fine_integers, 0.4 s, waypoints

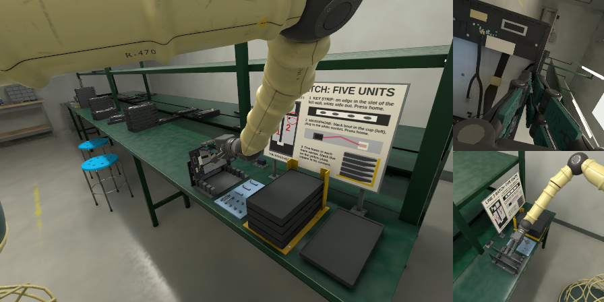R 776 -56 178, 20 96 -20, 4 19 98, 6. Camera 191 -614 503, 71 57 -41, 59 -80 -9
77553,-5646,17775,2430,23204,18984,576

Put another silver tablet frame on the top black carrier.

75318,-10496,17307,2761,27069,13596,12
